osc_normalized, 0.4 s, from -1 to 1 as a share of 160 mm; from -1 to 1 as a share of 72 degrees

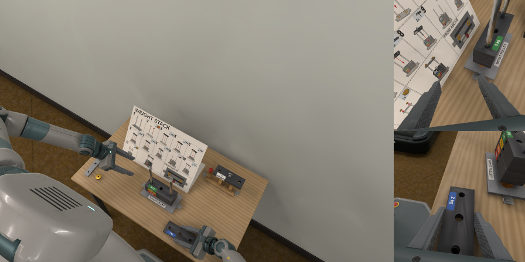R 354 -72 759, -3 77 -64, 100 4 0, 56. L 471 290 865, 36 -50 -79, -82 -58 0, 72. Base. Camera 81 -188 2047, 52 22 -83, 51 -85 9

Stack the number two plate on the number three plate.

[0.033, 0.031, 0.374, 0.000, -0.001, -0.019, 0.30, 0.000, 0.000, 0.000, 0.000, 0.000, 0.000, -0.12, 0.000, 0.000, 0.000]
